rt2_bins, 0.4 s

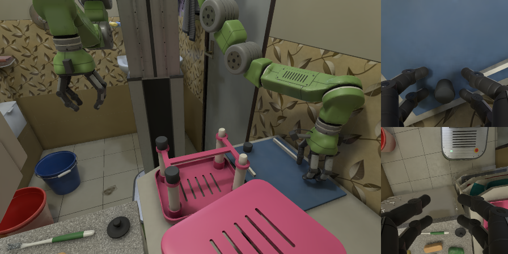R 334 -202 232, 0 0 -100, 0 100 0, 39, tips 18 -28 147, 18 27 146, -18 27 146, -18 -27 146. L 526 445 35, 0 0 -100, -94 34 0, 48, tips 18 32 146, 18 -32 146, -18 -32 147, -18 32 146. Base. Camera 901 2 487, -82 15 -55, 18 98 -1

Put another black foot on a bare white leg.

0 128 128 128 128 128 128 174 128 128 128 128 128 128 128 128 128 128 128 128 128 128 127 128 128 128 157 128 128 128 128 128 128 128 135 128 128 121 128 128 128 128
